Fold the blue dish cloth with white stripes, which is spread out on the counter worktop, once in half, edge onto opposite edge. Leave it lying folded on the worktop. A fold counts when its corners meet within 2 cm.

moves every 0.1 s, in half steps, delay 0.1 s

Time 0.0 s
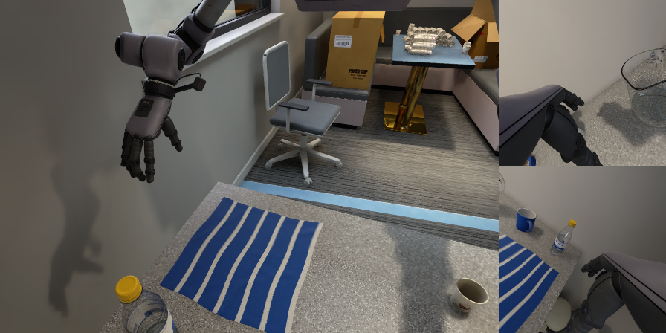C537 R448582369500600500461500408096t515488623i526605624m505606625r484606622l460602603e448545472 L601584260500600500539500592096t515512623i526395624m505394625r484394622l460398603e625555359

hold
B495500498
B483500494
B467500488
B452501482
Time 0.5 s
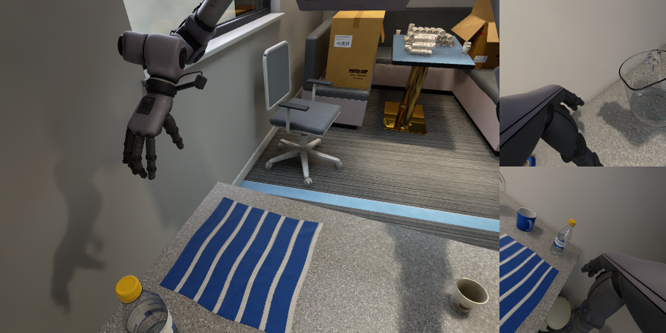C537 R449582374500600500460500408096t515488623i526605624m505606625r484606622l460602603e449545475 L600583262500600500540500592096t515512623i526395624m505394625r484394622l460398603e625555361

B443501478
B441501478
B445501479
B456501483
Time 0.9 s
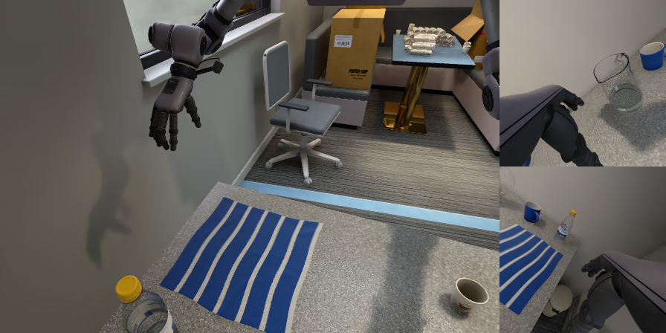C537 R455582402500600500455500411096t515488623i526605624m505606625r484606622l460602603e460545501 L600584282500600500545500589096t515512623i526395624m505394625r484394622l460398603e630555377

B469500488
B485500494
B490499489
B481498474
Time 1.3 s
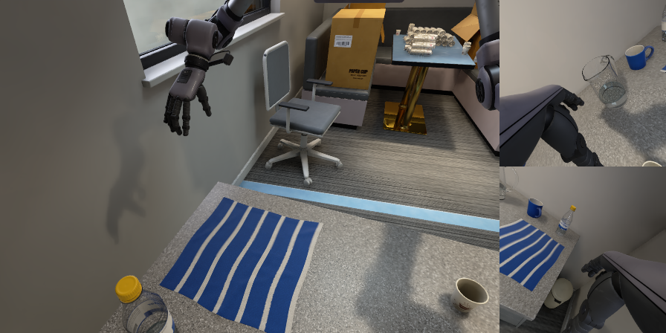C537 R458582416500600500452500412096t515488623i526605624m505606625r484606622l460602603e468545518 L599584291500600500548500588096t515512623i526395624m505394625r484394622l460398603e633555387

B467496455
B457496445
B457496446
B467497459
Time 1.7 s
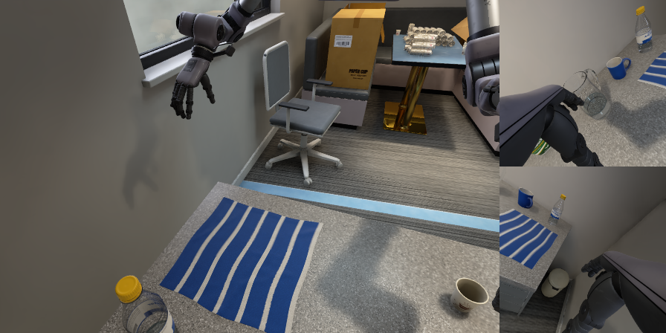C537 R457582444500600500441500419096t515488623i526605624m505606625r484606622l460602603e478545539 L581584303500600500559500581096t515512623i526395624m505394625r484394622l460398603e628555392

B483498478
hold
hold
hold
